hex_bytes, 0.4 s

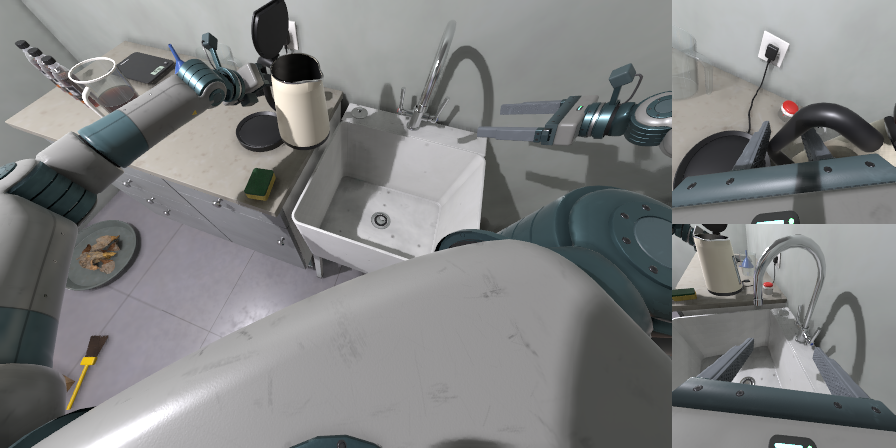R 412 400 498, -61 50 62, 71 0 70, 110. L -187 422 677, 36 50 79, 86 -50 -8, 50. Camera 1476, 0 90 45, 100 0 0

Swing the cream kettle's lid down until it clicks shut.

80080080080080080023BA3649075E892881783A3E
